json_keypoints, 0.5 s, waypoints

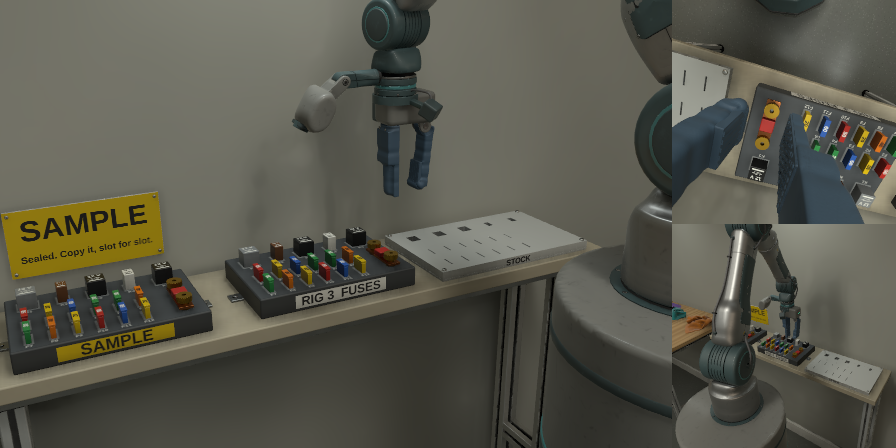R 503 28 162, 0 0 -100, 19 98 0, 30. Base. Camera -322 745 489, 76 -56 -34, -59 -80 -2
{"arm": {"points": [503.3, 28.1, 281.7, 498.2, 3.1, 161.8, 507.6, 52.6, 161.7]}, "base": [0.0, 0.0, 0.000]}

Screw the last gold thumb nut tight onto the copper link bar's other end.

{"done": true}
